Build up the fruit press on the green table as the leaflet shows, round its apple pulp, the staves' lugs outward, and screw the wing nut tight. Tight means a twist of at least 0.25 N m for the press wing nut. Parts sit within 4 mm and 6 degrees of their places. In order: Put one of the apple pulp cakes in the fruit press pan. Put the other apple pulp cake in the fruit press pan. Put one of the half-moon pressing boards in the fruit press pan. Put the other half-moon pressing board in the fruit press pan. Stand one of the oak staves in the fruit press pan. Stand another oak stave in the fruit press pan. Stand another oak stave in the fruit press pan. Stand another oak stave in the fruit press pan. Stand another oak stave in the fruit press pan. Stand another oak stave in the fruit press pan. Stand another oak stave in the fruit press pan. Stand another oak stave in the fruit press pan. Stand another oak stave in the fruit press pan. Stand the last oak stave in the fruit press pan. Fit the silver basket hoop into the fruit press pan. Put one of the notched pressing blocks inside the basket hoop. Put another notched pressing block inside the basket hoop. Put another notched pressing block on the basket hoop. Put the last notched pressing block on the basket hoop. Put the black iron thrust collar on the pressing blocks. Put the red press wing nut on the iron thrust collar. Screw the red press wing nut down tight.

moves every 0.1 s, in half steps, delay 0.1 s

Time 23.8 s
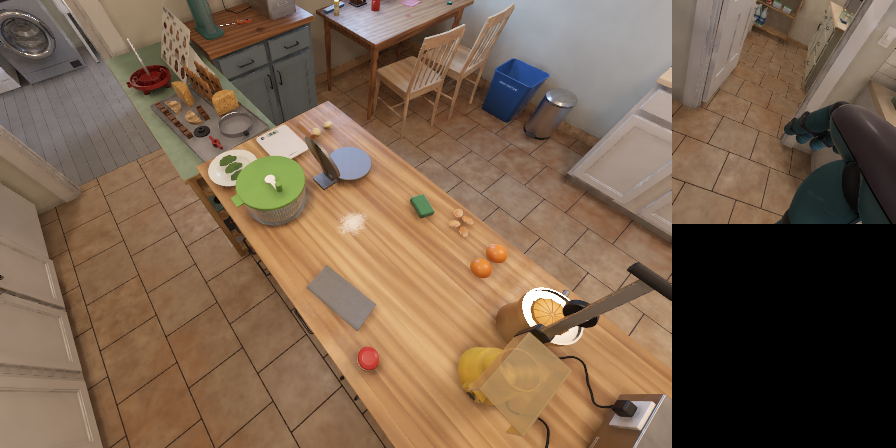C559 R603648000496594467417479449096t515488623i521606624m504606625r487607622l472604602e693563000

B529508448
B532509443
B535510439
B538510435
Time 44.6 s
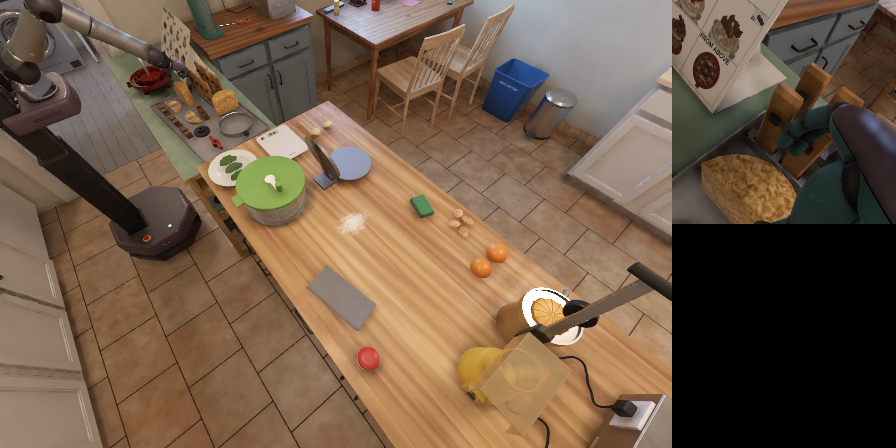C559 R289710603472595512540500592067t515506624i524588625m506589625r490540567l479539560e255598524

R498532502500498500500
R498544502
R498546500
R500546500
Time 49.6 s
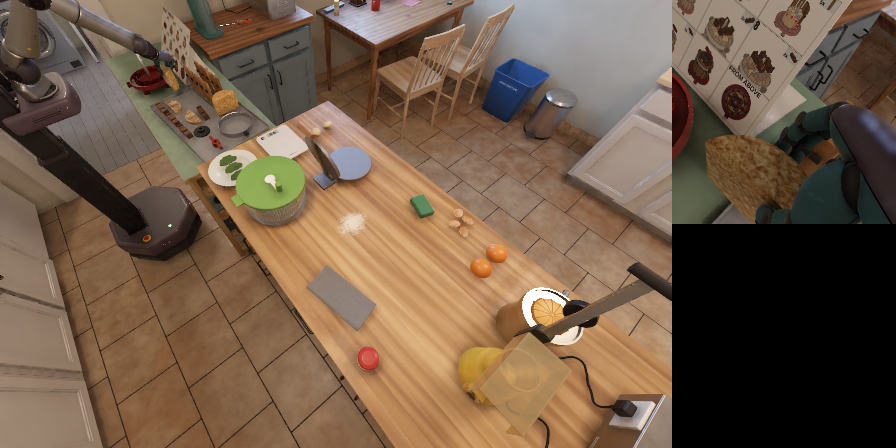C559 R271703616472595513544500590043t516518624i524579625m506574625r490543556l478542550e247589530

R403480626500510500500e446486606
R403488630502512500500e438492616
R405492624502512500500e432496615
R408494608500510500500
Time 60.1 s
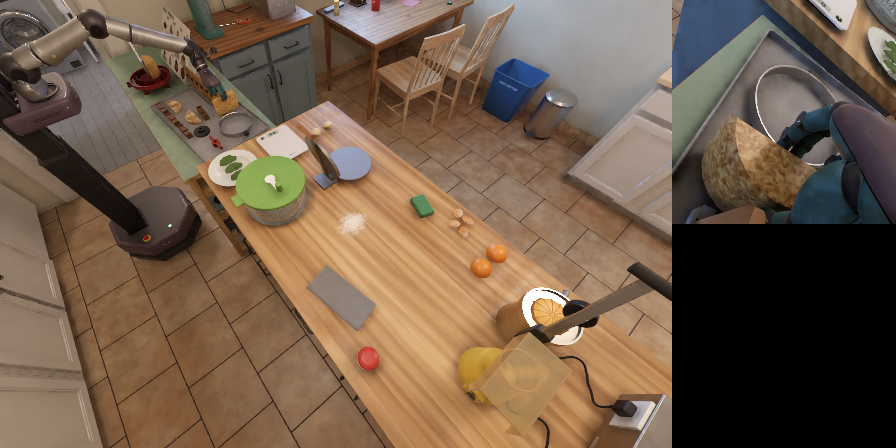C559 R347722585502600502568500427047t515517624i523579625m507579625r490540562l479540555e260627559

Rr500500497l500500498
hold
Ri500492499r500501497l500501498
Rt501516498i500491499m499491499l500501498
hold
Rt501516497r499501499l500501499
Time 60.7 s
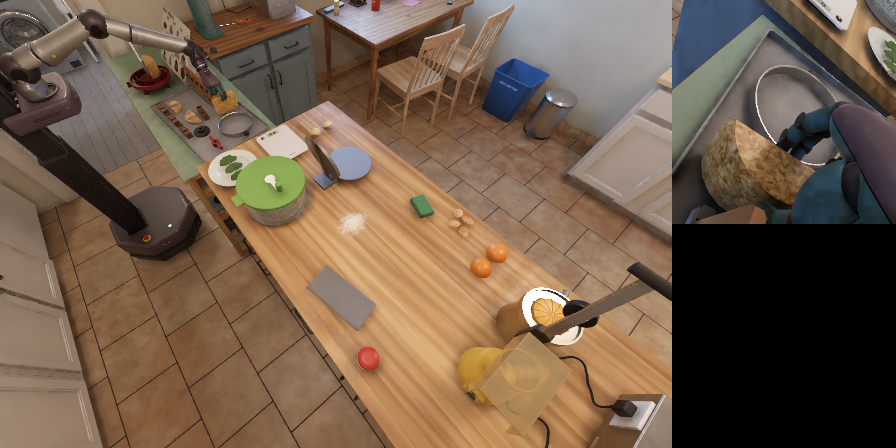C559 R347722585502600502568500427042t515519624i524576625m506576625r490541557l479541552e260627559

hold
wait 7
R498480498
R498460498500502500500
R498428498
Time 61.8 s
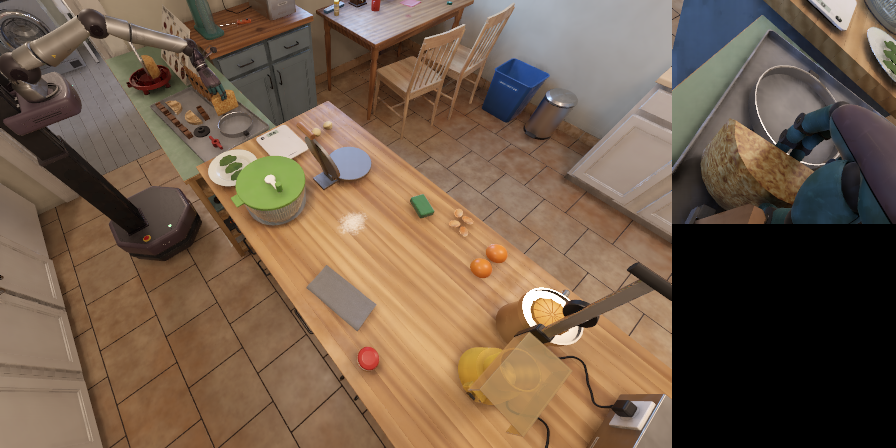C559 R346721585502600502568500427040t516520624i524575625m506575626r490542556l478542551e260626559

R498400498
R498368498
R498350500e475430485
R498346500e473434487
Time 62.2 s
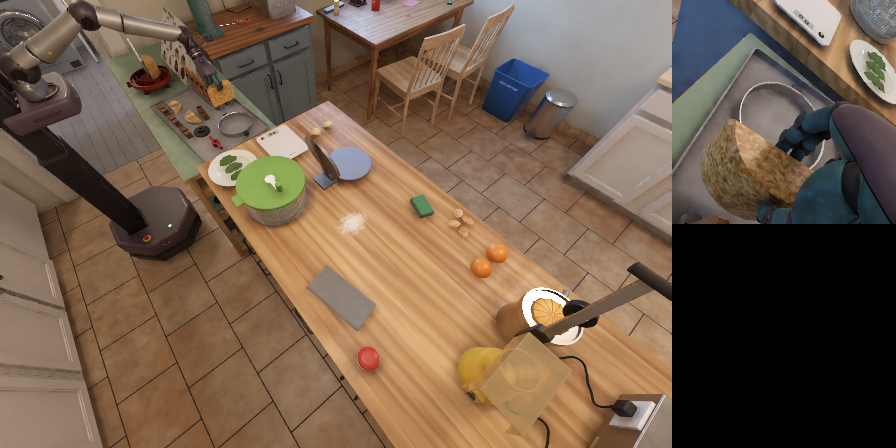C559 R347705585502600502567500426040t516520624i524575625m506576626r490542556l478542551e258618557

R498358498t500515497m500492497r500501499e476444489
R494382496500496500500
R488408494500494500500
R476436491500486500500
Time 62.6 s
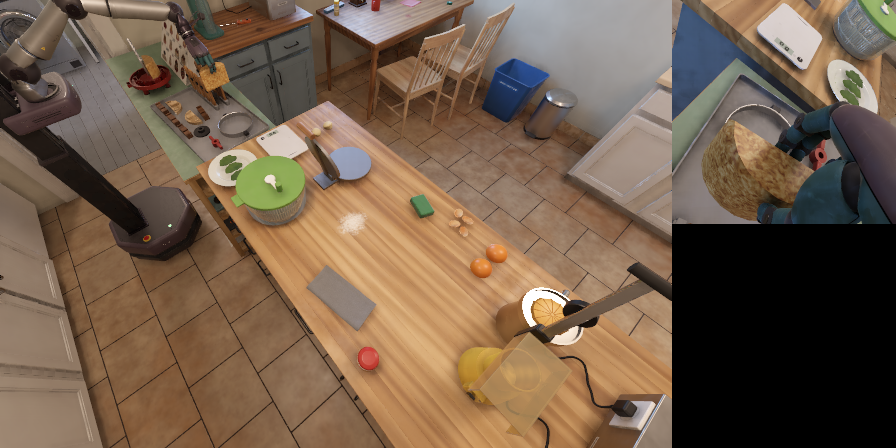C559 R346682584502600502568500427040t515520624i524575625m506575625r490543556l478542551e253605554

R461458485500478500500
R439474480500462500500
R417484477500448500500
R389492482500432500500
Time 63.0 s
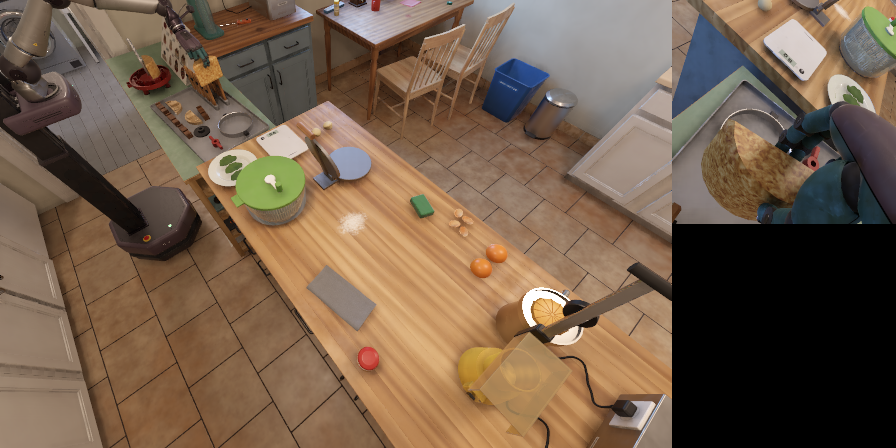C559 R340677583502600503578500437040t515520624i524575625m506575625r490543556l478542551e248597549

R369494487500418500500
R358496502500410500500e407410430
R358496514500406500500e413428435
R373498527500414502500e432448447
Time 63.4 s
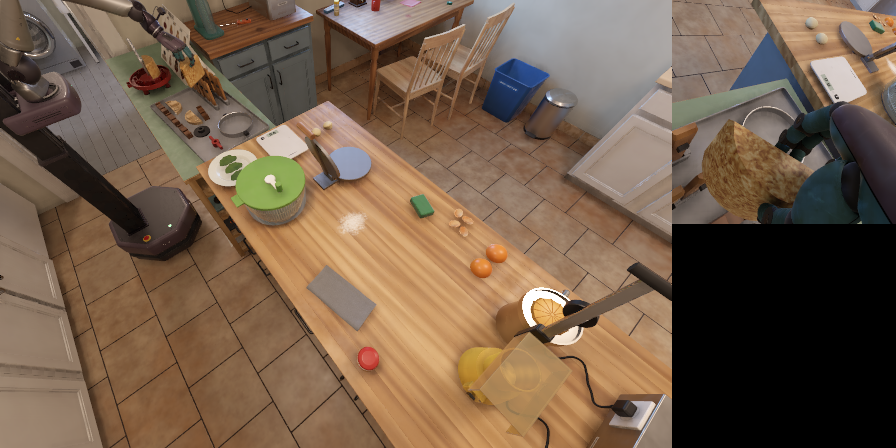C559 R320677582501600503598500478040t515520624i524575625m506575625r490543556l478542551e235580537

R393500530500424500500
R417508531500440500500
R437520530500452500500
R447542530502460502500
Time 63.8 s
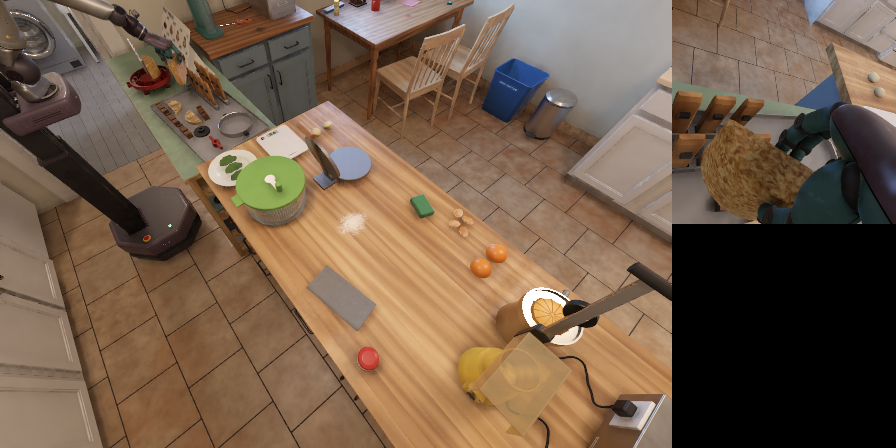C559 R303678587500600502598500520040t515520624i524575625m506575625r490543556l478542551e225572530

R453564530502464502500
R457572530502468502500
R463570527500472500500
R467566525500474500500
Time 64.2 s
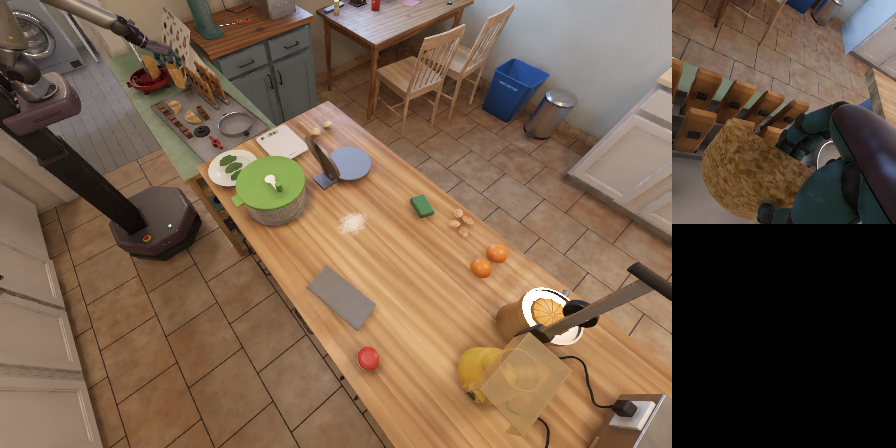C559 R296688592498600503592500539040t515520624i524575625m506575625r490543556l478542551e227574532

R469562523500476500500
R471558517500480502500e503520568
R477546515500484500500e521522529
R480538513500486500500e540524492
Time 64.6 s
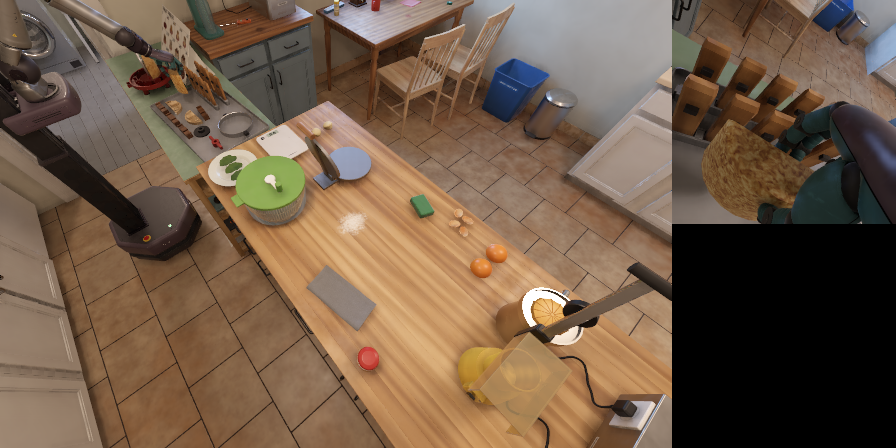C559 R291699596498600502586501551040t515520624i524575625m506575625r490543556l478542551e229577542

R484532513502488498500e551528472
R486530513502488498500e553530470
R485530515502488500500
R485534517502486500500
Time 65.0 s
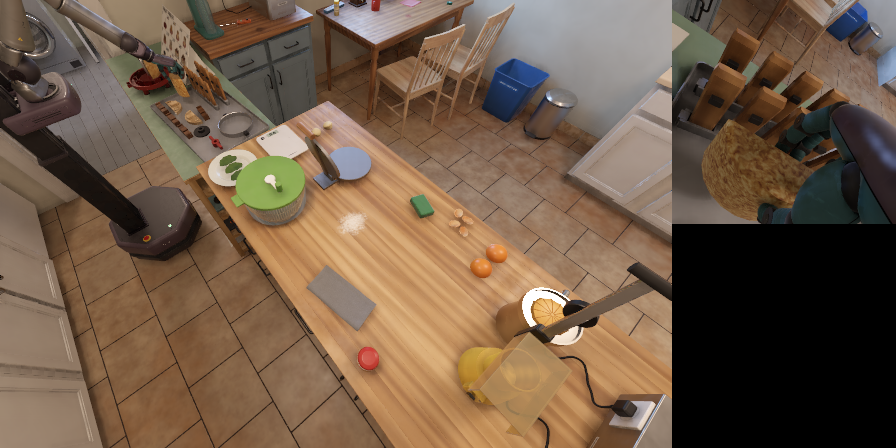C559 R288705599498600502582501557040t515520624i524575625m506575625r490543556l478542551e236581539

R483540517502486500500
R486532513
hold
hold
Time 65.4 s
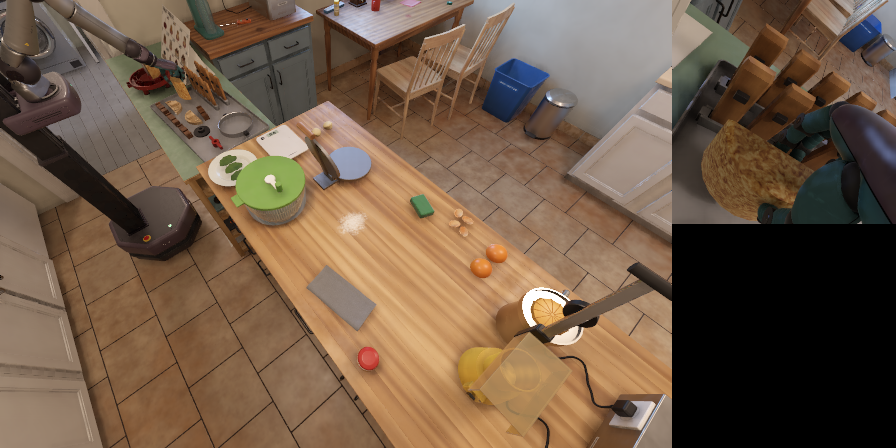C559 R286711601497600502578501562040t515520624i524575625m506575625r490543556l478542551e244587536

R498498500500498500500
R498496498
hold
hold
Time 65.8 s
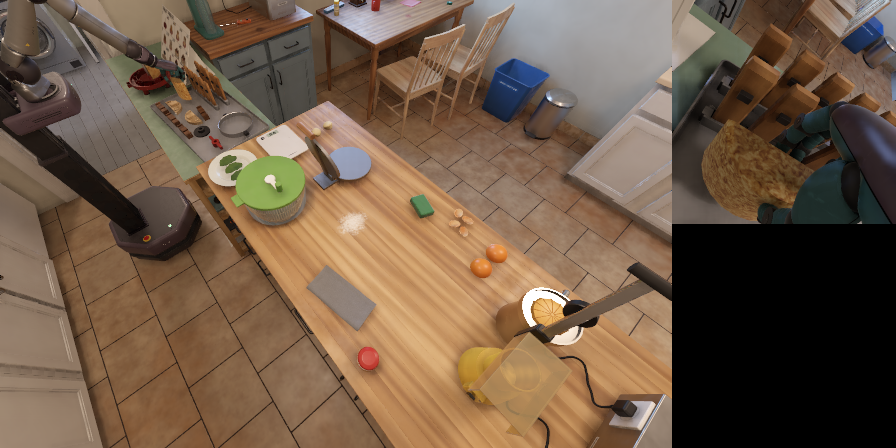C559 R286712602497600502578501563040t515520624i524575625m506575625r490543556l478542551e245588535

R498508498
R500520498
R500532498
R500538498502498502500
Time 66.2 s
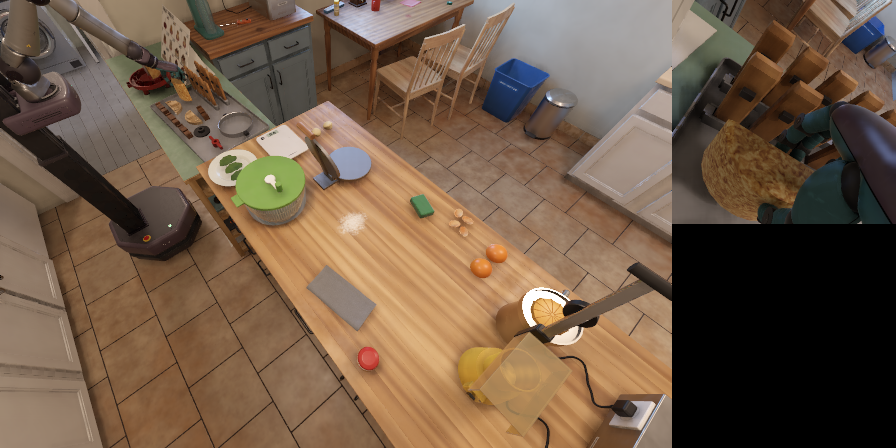C559 R286714602497600502578501563040t515520624i524575625m506575625r490543556l478542551e246589535

R500538498
R500536498
R500524498
hold
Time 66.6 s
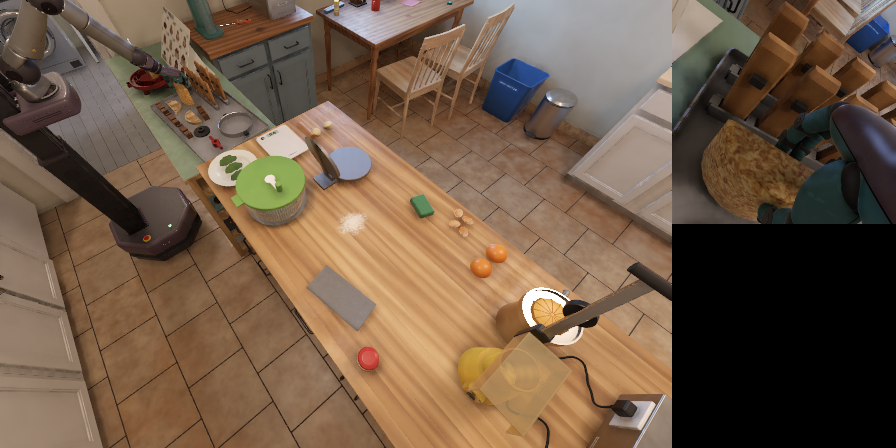C559 R286721602496600503577501564040t515520624i524575625m506575625r490543556l478542551e252595533

hold
hold
hold
R498498498t500507499i499496499m500496499
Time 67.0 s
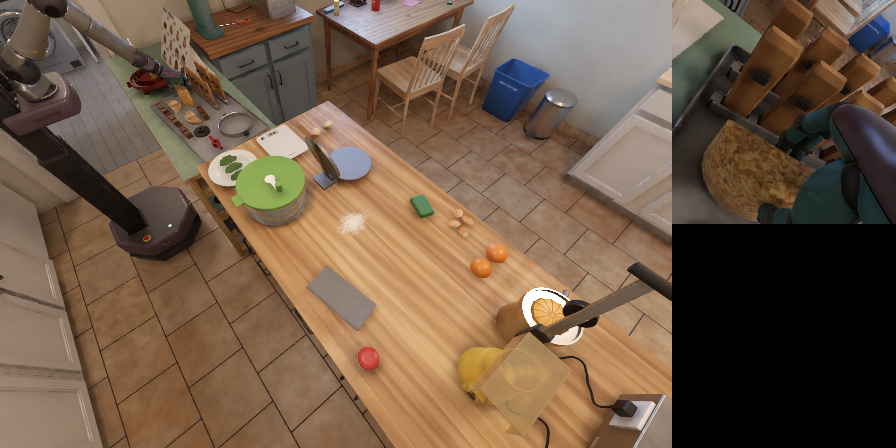C559 R286722602496600503577501564040t515520624i524575625m506575625r490543556l478542551e254597532

Rt501500500i500499500m500499500
Rt500498500i500502500m500502500
Rt500497500i500505500m500504500
Rt500490500i500511500m500511500r500499502l500499501
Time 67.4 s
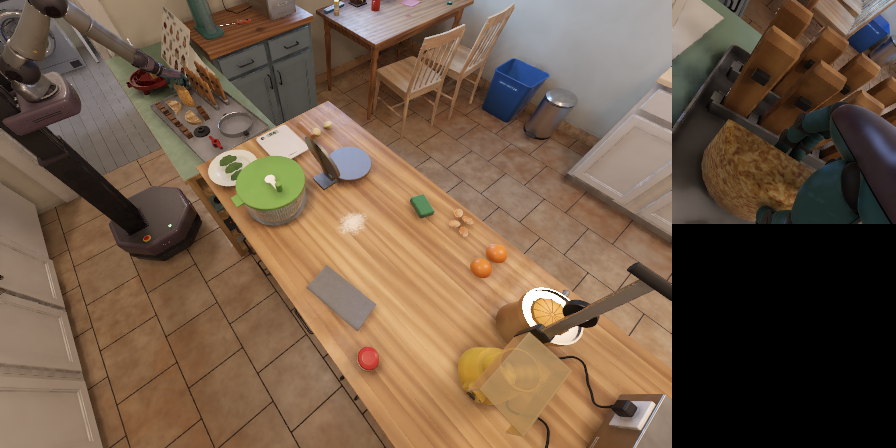C559 R286722602497600503577501564045t515517624i524577625m506577625r490543556l478542551e254597532

Rt500487500i500511500m500511500r500498506l500500503
Rt500491500i500506500m500506500r500499504l500499504
Rt500497500l501497504
Rr500499505l501498505
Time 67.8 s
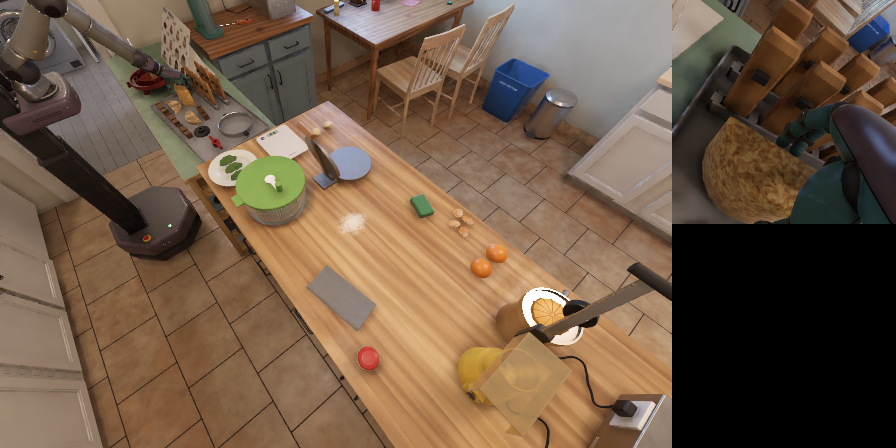C559 R286722602496600503577501564067t515505624i524588625m506588625r490541560l478541554e254597532

Rt500501500
R498482498r500500504
R500452498r500500502l500500501
R504430494500506500500
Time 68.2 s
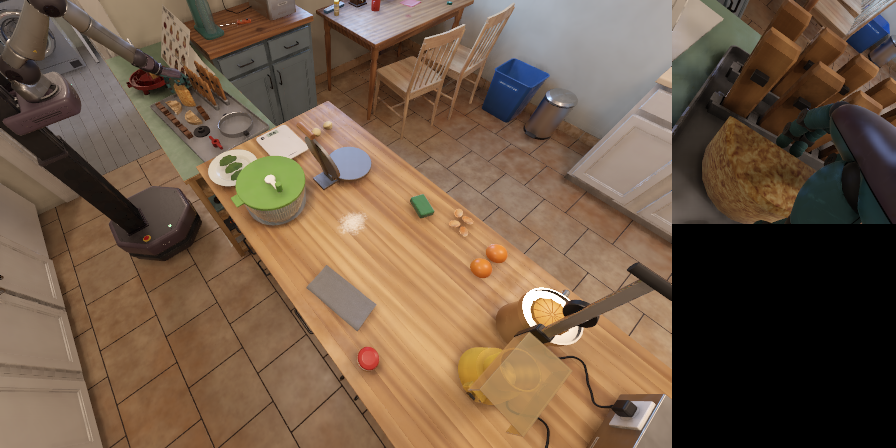C559 R286719601496600503577501564066t515506624i524588625m506587625r490540565l478539559e252595533

R509428486502518502500e433434521
R521444471502536502500e445450516
R534466453504556504500e464470509
R549484434506576504500e480484507
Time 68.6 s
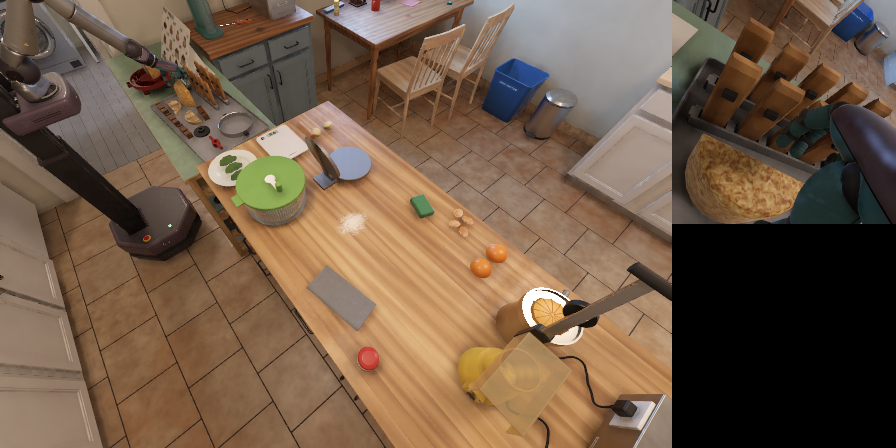C559 R289710599496600504584501554066t515506624i524588625m506587625r490540566l478539559e244587535

R557494422508588502500
R561498418508596502500
R561498416510598500500
R561498416510600498500
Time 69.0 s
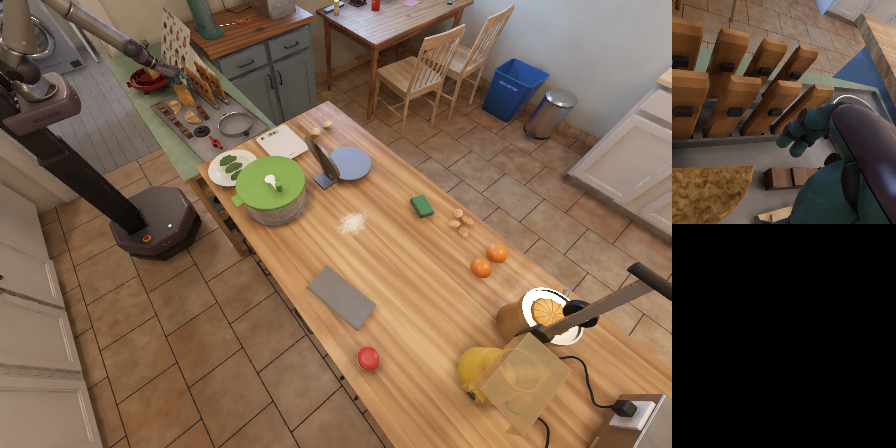C559 R298709587498599511600501507066t515506624i524588625m506587625r490540566l478539559e242585536

R561500416508600498500
R561500416508600496500
R561500418508600496500
R559500418506600494500
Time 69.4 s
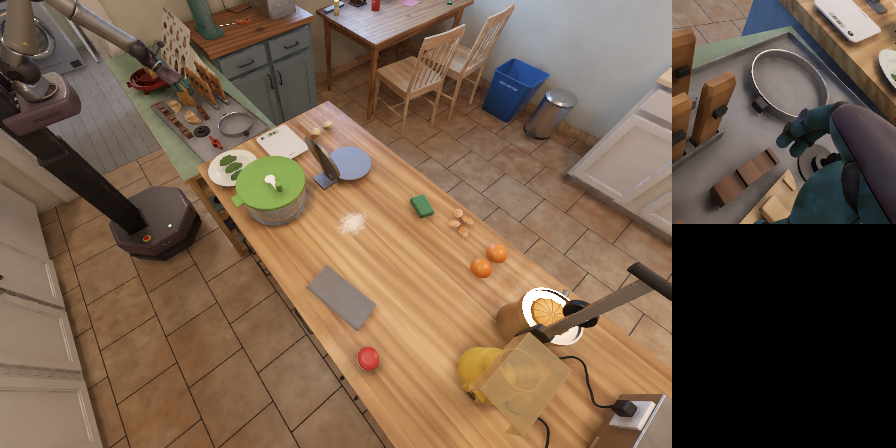C559 R308709574507599515588501453066t515506624i524588625m506587625r490540566l478539559e243587537

R559498420506600494500
R559500420504600494500
R559498420504600492500
R561500420502598490500
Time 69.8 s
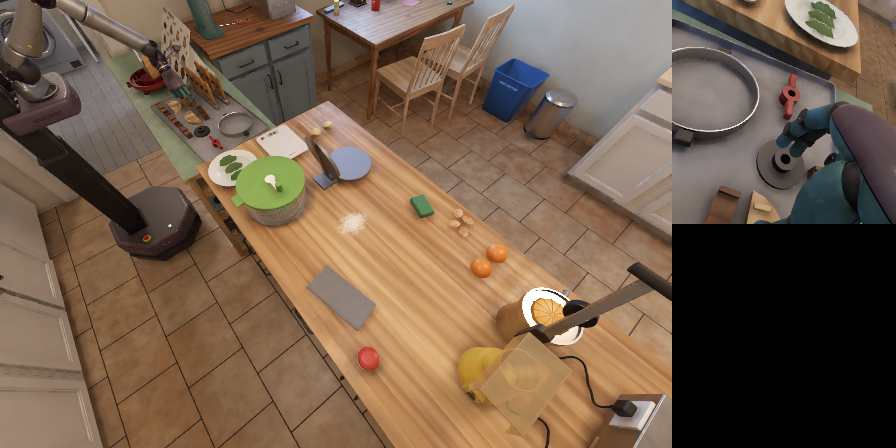C559 R319709560518598511548501412066t515506624i524588625m506587625r490540566l478539559e248592538

R561498422502598490500
R561500422500598490500
R561498424500598490500
R555500430498590492500
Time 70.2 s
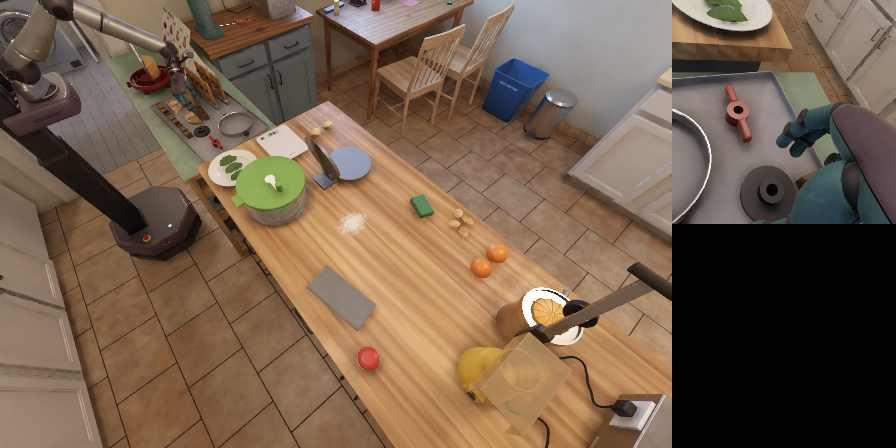C559 R330709547527596498494500400066t515506624i524588625m506587625r490540566l478539559e256602539

R546498442498576492500
R532500459498554494500
R517498475500530496500
R506498488500514498500
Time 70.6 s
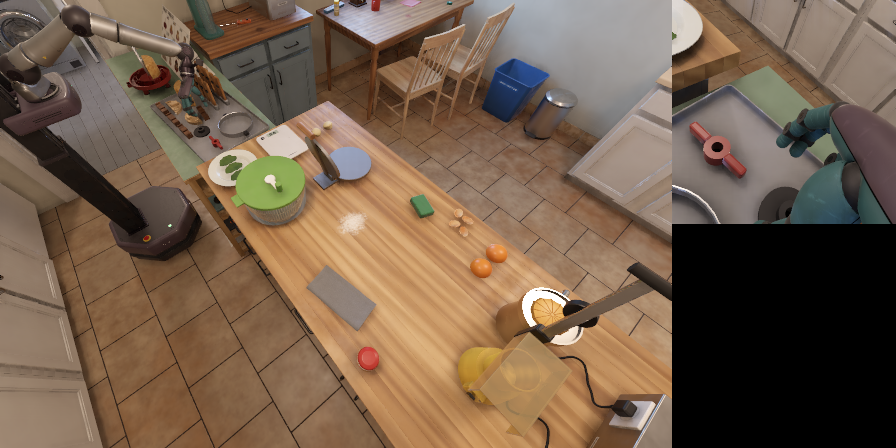C559 R337709537527595486453500412066t515506624i524588625m506587625r490540566l478539559e264617538

hold
hold
hold
hold
B500506500
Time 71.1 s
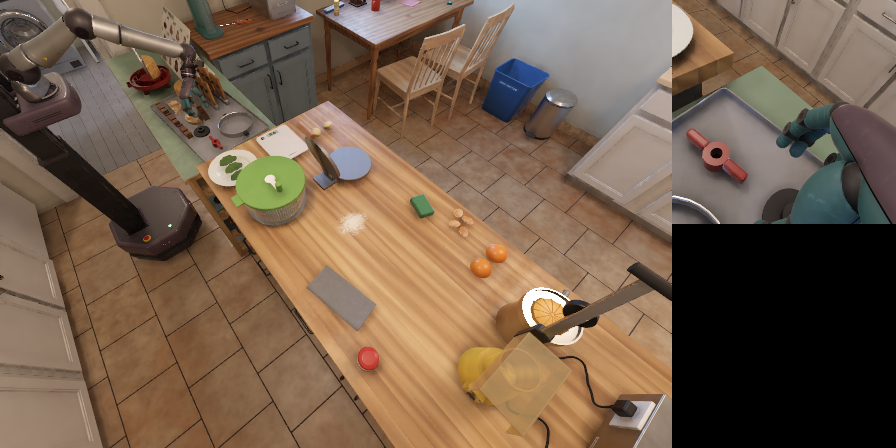C559 R337709536527595485451500413066t515506624i524588625m506587625r490540566l478539559e264618538

B500516500
B501527500
B501537500
B501546499
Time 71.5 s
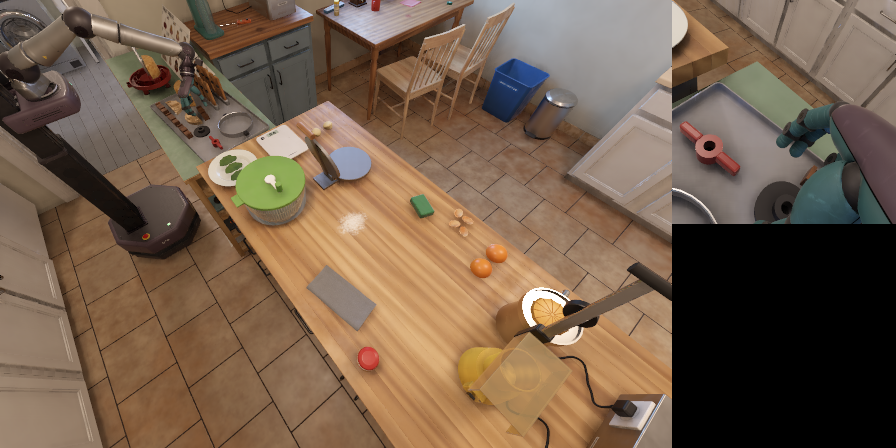C559 R333709543527595485451500413066t515506624i524588625m506587625r490540566l478539559e258618547

B501553499
B501559499
B501563499
B501565499
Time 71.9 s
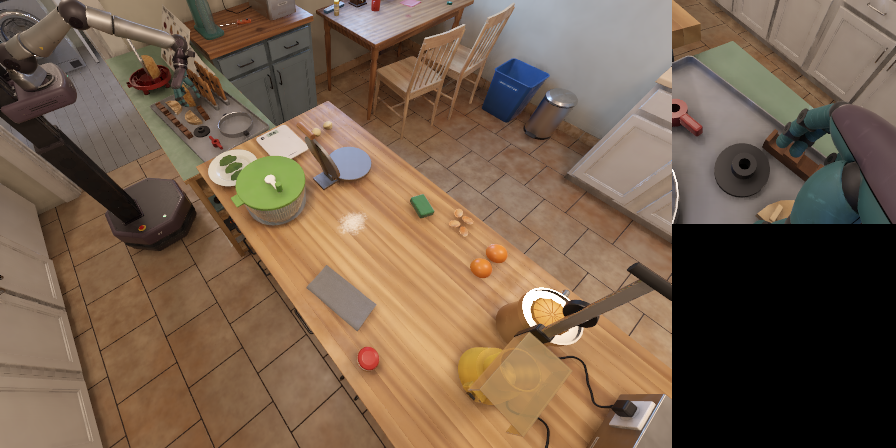C559 R320709559527595485451500413066t515506624i524588625m506587625r490540566l478539559e246618561

B501566499
B501564499
B501560500
B501554500
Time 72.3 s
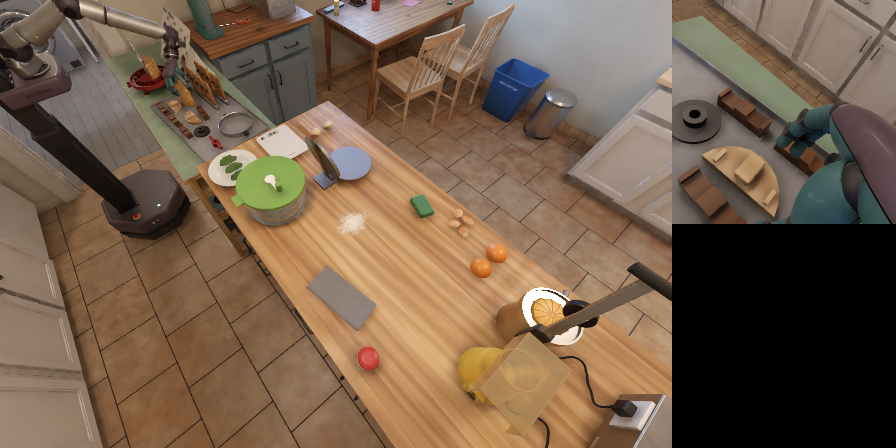C559 R302709581527595485451500413066t515506624i524588625m506587625r490540566l478539559e229618583

B501547499
B501539499
B501529500
B500519500
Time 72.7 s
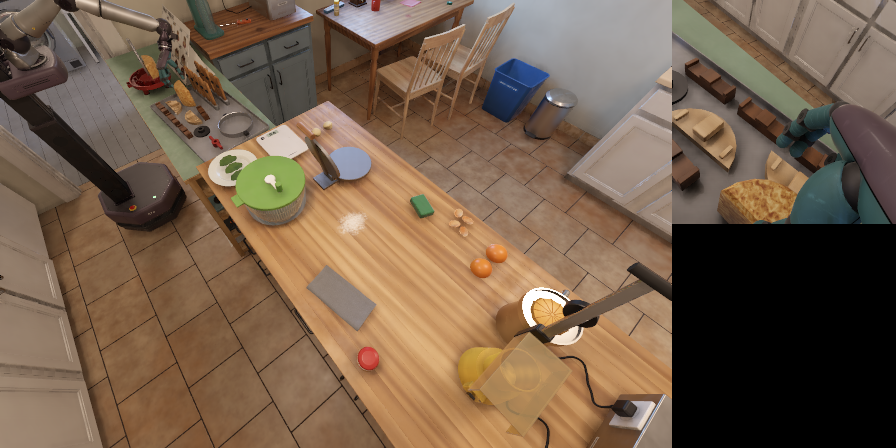C559 R288709599527595485451500413066t515506624i524588625m506587625r490540566l478539559e214618603

hold
hold
hold
hold
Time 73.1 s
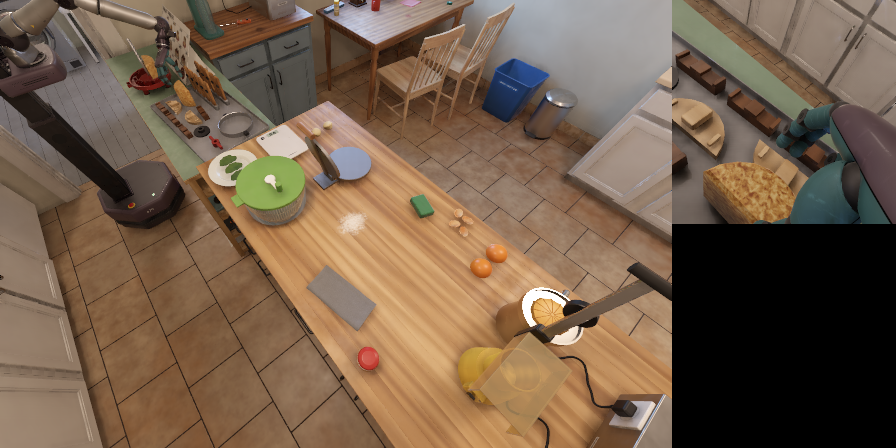C559 R286709602527595485451500413066t515506624i524588625m506587625r490540566l478539559e213618604

hold
hold
hold
hold
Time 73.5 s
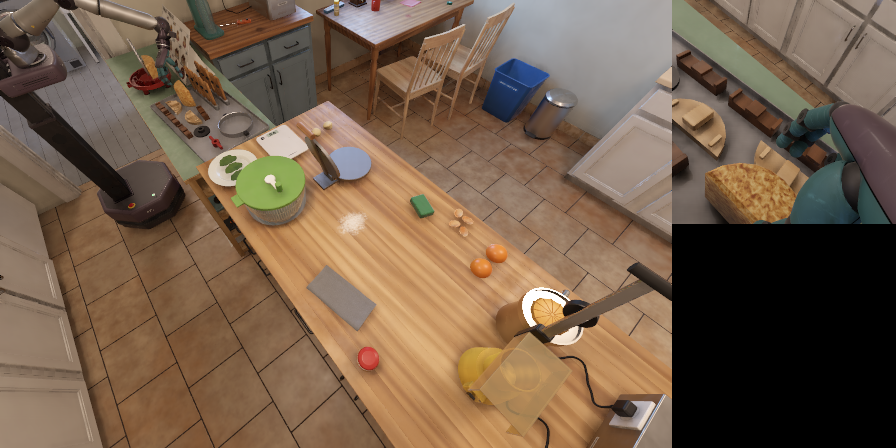C559 R286709601527595485451500413066t515506624i524588625m506587625r490540566l478539559e213618604

R490512512500498500500
R485524525
R485524525
R491514514500498500500
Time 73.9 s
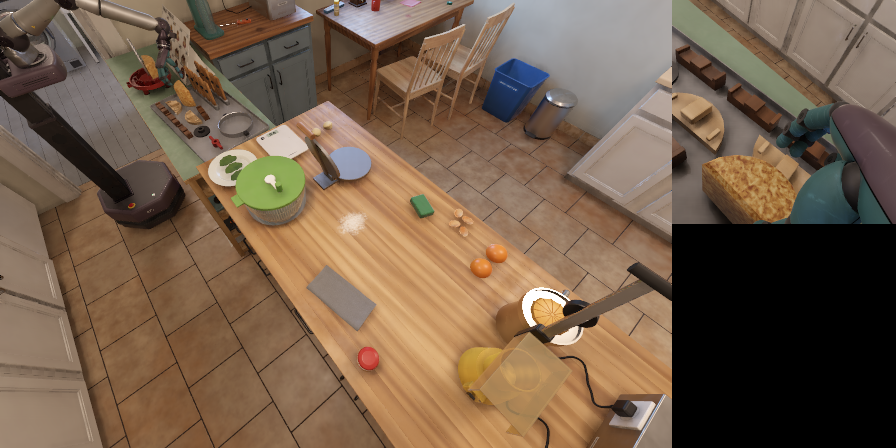C559 R285711604527595485452500413066t515506624i524588625m506587625r490540566l478539559e213618605

hold
hold
hold
R500506492t500499500i500501500m500501500
R501514484
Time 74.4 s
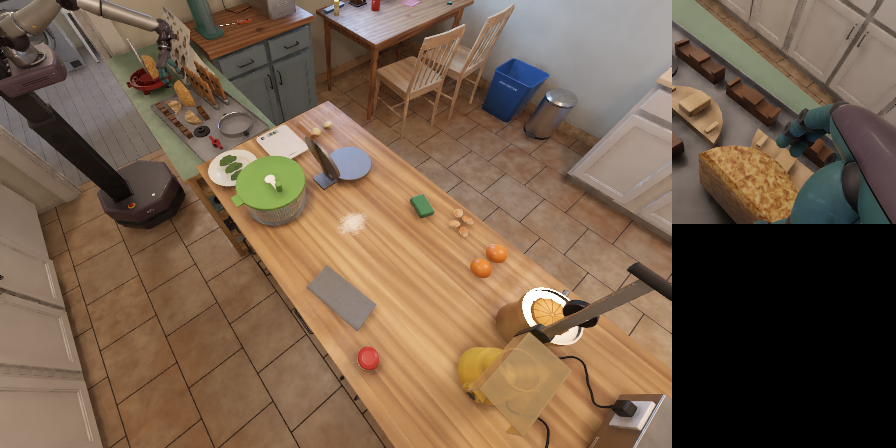C559 R284712605527595485452500412066t515506624i524588625m506587625r490540566l478539559e213619606

R501528484
R502536488
R500542494
R498544498
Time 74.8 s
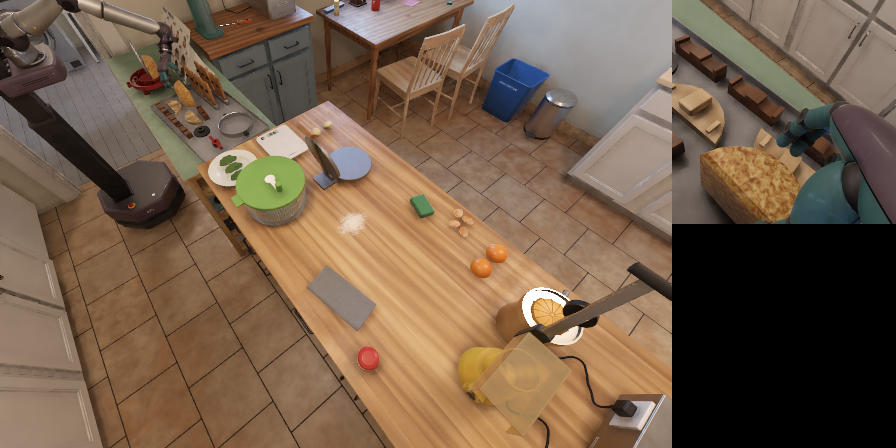C559 R285716603527595485452500412068t515505624i524588625m506588625r490540566l478539559e214621605

R498530500
R498516500
hold
hold
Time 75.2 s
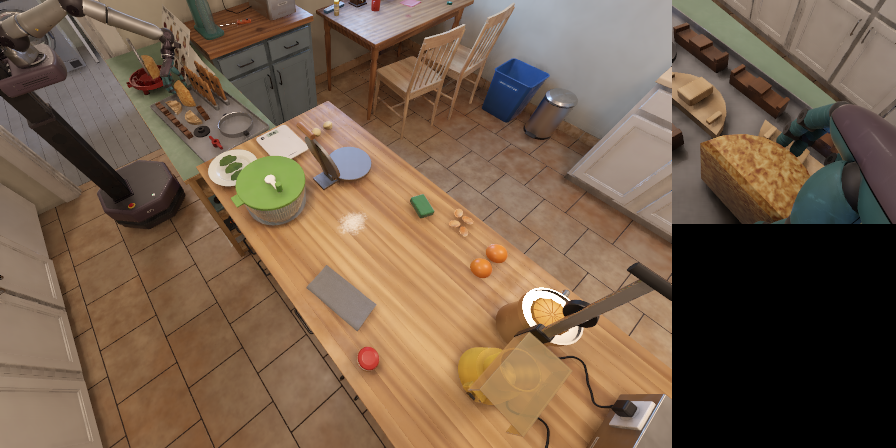C559 R285722603527595485452500412068t515505624i524588625m506588625r490540566l478539559e215625605

hold
Rt500505500i500495500m500495500
hold
Rt500505500i500495500m500495500
Rt500504500i500501500m500495500
